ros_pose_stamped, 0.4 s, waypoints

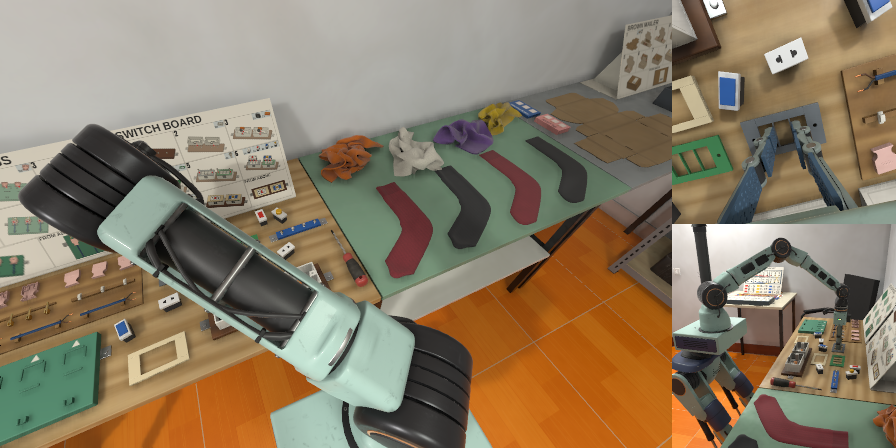R 542 319 24, 0 0 -100, 0 100 0, 25. Base. Camera -8 106 687, 60 -25 -76, -38 -93 0
pose: {position: {x: 0.5424, y: 0.3187, z: 0.0242}, orientation: {x: -0.002, y: 1.000, z: -0.001, w: 0.001}}
gripper: {position: 0.0252}
base: {forward: 0.0000, left: 0.0000, turn_left: 0.000}

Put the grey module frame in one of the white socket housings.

pose: {position: {x: 0.5418, y: 0.3183, z: 0.0312}, orientation: {x: -0.002, y: 1.000, z: -0.001, w: 0.002}}
gripper: {position: 0.0000}
base: {forward: -0.0001, left: 0.0000, turn_left: 0.000}
